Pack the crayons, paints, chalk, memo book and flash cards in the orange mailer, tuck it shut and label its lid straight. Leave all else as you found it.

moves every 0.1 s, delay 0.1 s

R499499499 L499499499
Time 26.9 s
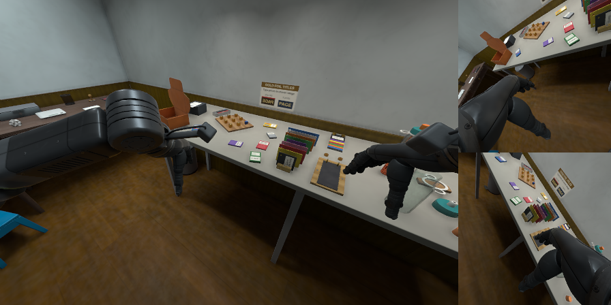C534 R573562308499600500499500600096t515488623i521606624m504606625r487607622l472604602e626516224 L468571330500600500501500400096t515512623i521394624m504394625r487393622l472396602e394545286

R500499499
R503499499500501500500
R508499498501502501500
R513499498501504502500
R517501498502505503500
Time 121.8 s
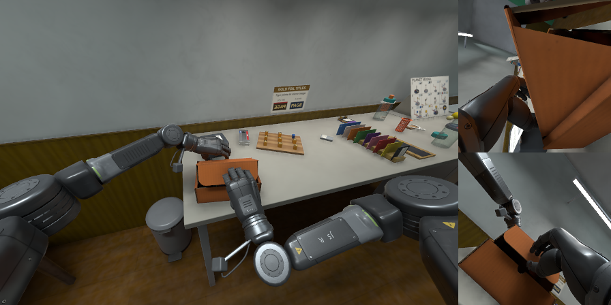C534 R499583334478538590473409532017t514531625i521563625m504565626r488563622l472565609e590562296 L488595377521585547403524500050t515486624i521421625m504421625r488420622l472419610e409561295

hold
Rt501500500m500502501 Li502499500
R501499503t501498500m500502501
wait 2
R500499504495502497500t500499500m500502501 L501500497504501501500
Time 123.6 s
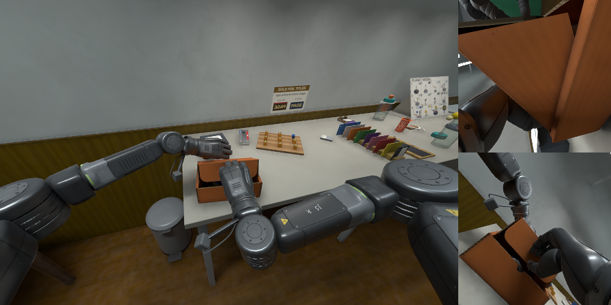C534 R498583337499563577468427560016t515531624i521562625m504563625r488563622l472565609e583554299 L488592379519565574402508518050t515486624i521421625m504421625r488420622l472419610e405562293

R501508499495503498500 L500498497518502504500
R500508498 L500499495520501503500
R501508498498502499500 L501499494520500503500e489496494
R501506498 L501500494518501503500i502499500e491497495
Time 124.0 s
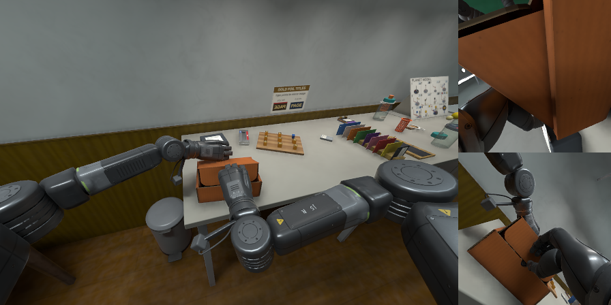C534 R499586336502567574469430564016t515531624i521562625m504562625r488563622l472565609e582556300 L488590380517547587402499520050t515486624i520421625m504421625r488420622l472419610e401562291

R501504498499500500500m500505501 L502501494515501503500
Re502497500
L501503496505501502500
R501498501m500507502 Li502498500
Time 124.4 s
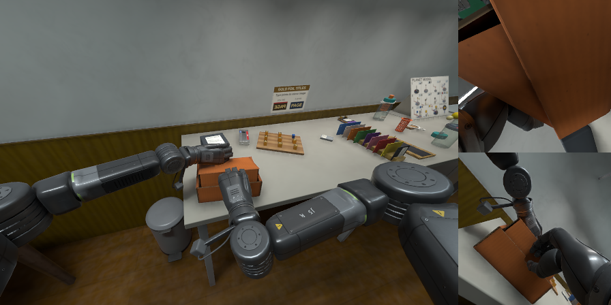C534 R499588334502567574469430564015t515531624i521562625m504560625r488563622l472565609e581556300 L488588379516534593402494519050t515486624i521421625m504421625r488420622l472419610e399561289

Rm500508502
Rm500508502 Li501498500
R501497499m500508502 Lt500495500i500505500m500505500r500505500l500504500
R502496494m500508502
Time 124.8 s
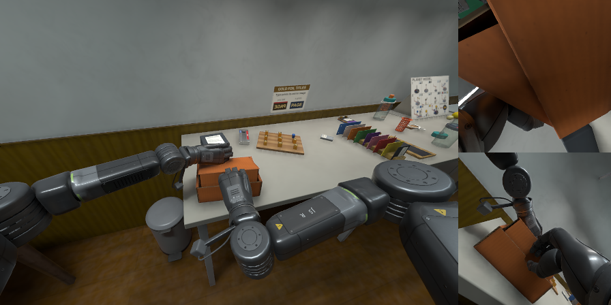C534 R499588334502567574469430564016t515531624i521562625m504562625r488563622l472565609e581555300 L488588379516533593402493519048t515485624i521422626m504422625r488421622l472419610e399561289

R503493493498498502500 L501504497t500495500i500505500m500505500r500505500l500504500
R504489497495495506500 Lt499500500i500501500m500501500r500503500l500504500
R504486502494492509500m500497499 Lt500495499i501503499m500502499
R504486504493491510500m500495499 Lt501489498i501506499m500503499
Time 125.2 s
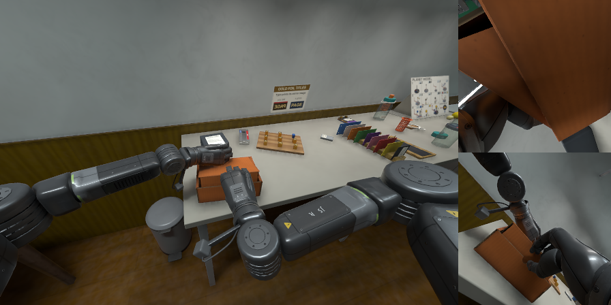C535 R499585333496570571469431566019t515531624i521562625m504569627r488563622l472565609e584555299 L489588379517533593402493520041t515481624i520425625m504426625r488426622l472424610e399562289

R504486504492491511500m500495499 Lt501483497i501509499m500505499r500501500
R504486504492492511500e528494484 Lt501486497i500508499m500505499
R502482508491493507500e521486487 L495494500498500501500t499507502i501497501m500499501
R500477514488496501500e508473492 L488479501494498500500
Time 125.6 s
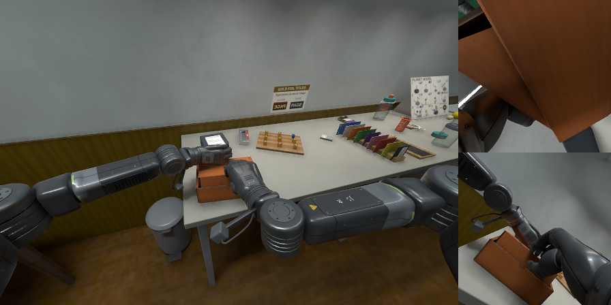C534 R500581334478575562471434570017t515531624i521562625m504563625r488563622l472565609e596553293 L489589379517533593402493520018t516465621i520433624m504431624r488427622l472425610e399562289

R497479519485499496500 L484470500489497500500i501493501
R496488521485500494500 L486473495486496500500i500498500
R497504515485500494500 L488484491483496500500t500502500
R499519506485500494500 L490491490482495500500i500501500
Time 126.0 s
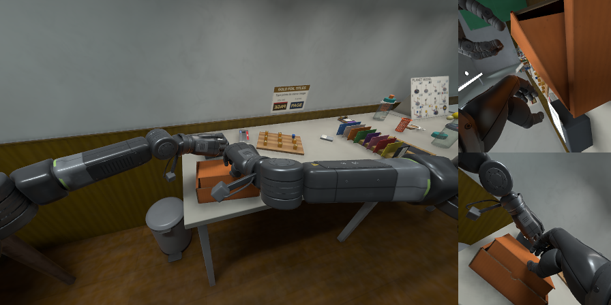C534 R499575341481587546467450580016t515531624i521562625m504563625r488563622l472565609e597543291 L483581378513547587402496517036t515478625i521427625m504428625r488427622l472425610e397554288

R500525498484500494500 L491493489481495499500
R500524496485500494500e492496504 L492494488482495499500
R500521498488500495500 L491494489482495499500
R500517499493500497500 L490495489481495500500
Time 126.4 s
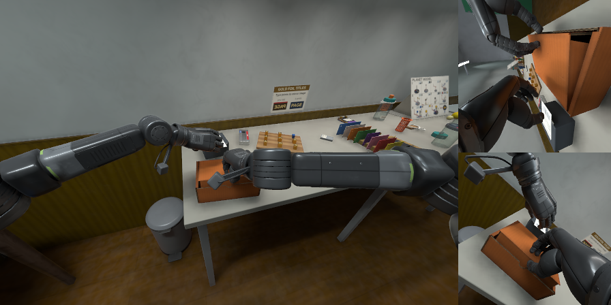C534 R499585341488596527463471588016t515531624i521562625m504563625r488563622l472565609e593542293 L479579373508567574401500511036t515479625i521428625m504428625r488427622l472425610e397550288

R501515499496500498500 L491496489481495500500
R501511499 L492495489482495500500e505489502
R500506499m499500500 L494495491486496500500e505491502
L496497495492498500500e503495501
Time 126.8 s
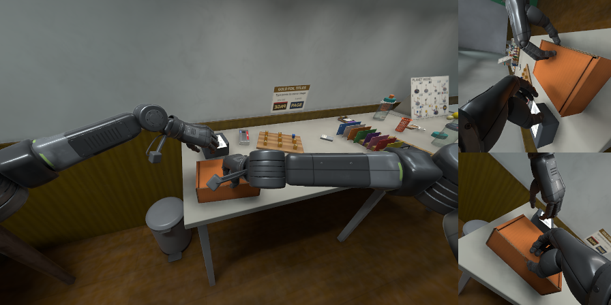C535 R499590340491597522462476590016t515531624i521562625m504563625r488563622l472565609e592543294 L475578368504583555400503504036t515479625i521428625m504428625r488427622l472425610e398546288

L499499498
R501500500
hold
R501497501t500496501i500504501m500503501r500503500l500504500 L499498498499500500500
R500483507502500501500t500494501i500505501m500505501r500504500l500505500 L488497493493498500500
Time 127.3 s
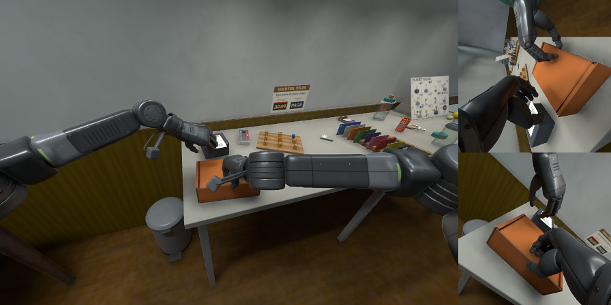C534 R499590341491597522462476590017t515531624i521563625m503563625r488564622l472565609e592543294 L475578368504586551400503503036t515479625i521428625m504428625r488427622l472425610e399544288

R498469516504500502500t500494500i500504500m501506500 L476496488486495499500
R494470530508500503500m501502500e493493502 L467495485481494499500
R491483541510500504500t500500499e488502506 L466495484480494499500
R491494549513500505500t500501500m500499500e488513508 L467496485480494499500
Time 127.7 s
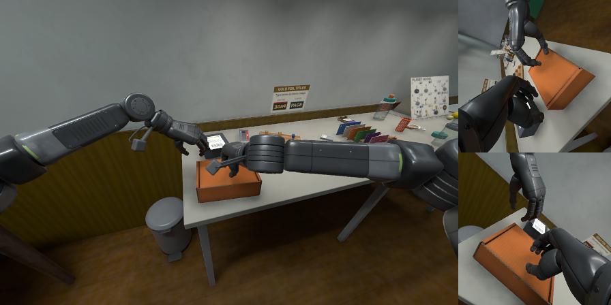C534 R498581349488595529463469588027t515525624i521567625m504568625r488567622l472570609e591541294 L465577363502594535400504496036t515479625i521428625m504428625r488427622l472425610e396544286

R492498550514500506500e487518509 L468497485480494499500
R491501550515501506500e485522510 L467497485479494500500
R490502549516501506500e482526510 L469496485481494500500
R490505546517502507500e482532509 L480497490488496500500
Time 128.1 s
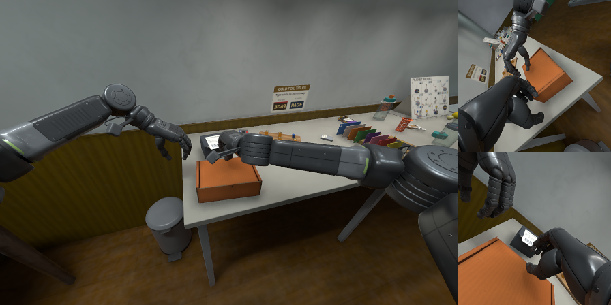C535 R493580369482587545467451581026t515526624i521567625m504567625r488567622l472570609e585546297 L452577356502600508401503487036t515479625i521428625m504428625r488427622l472425610e394543284

R491508542518502508500e482538508
R493516533519502508500 L500499498
R495521525518502507500
R497516512512501505500
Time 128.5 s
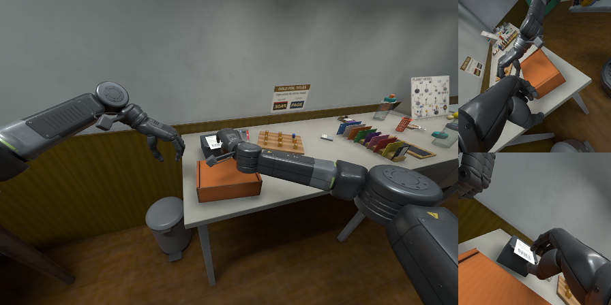C535 R490584386475573564474431568026t515526624i521567625m504567625r488567622l472570609e579559300 L449576354502600501401502484036t515479625i521428625m504428625r488427622l472425610e393542283

hold
R501499499
hold
hold
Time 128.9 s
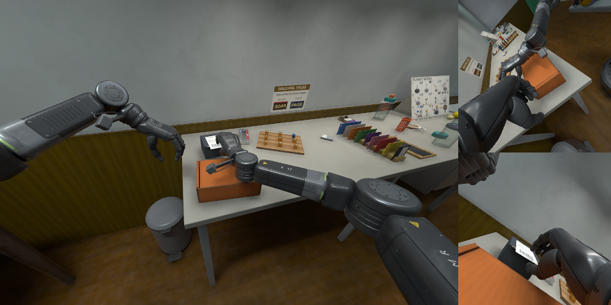C535 R489587388474567569477426563026t515526624i521567625m504567625r488567622l472570609e577568300 L449576354502600501401502484036t515479625i521428625m504428625r488427622l472425610e393542283

hold
hold
R501499499
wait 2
R498505507
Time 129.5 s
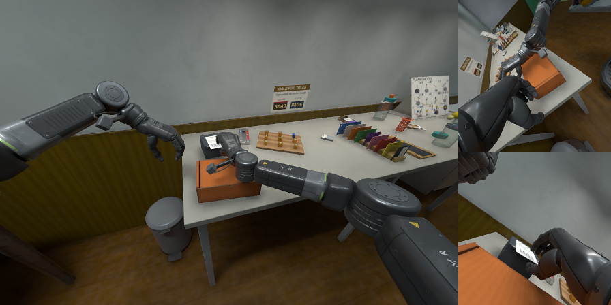C535 R489587388474567569477426563026t515526624i521567625m504567625r488567622l472570609e577568300 L449576354502600501401502484036t515479625i521428625m504428625r488427622l472425610e393542284

R494509515500501500500
R492509518
R494503516
R498500509
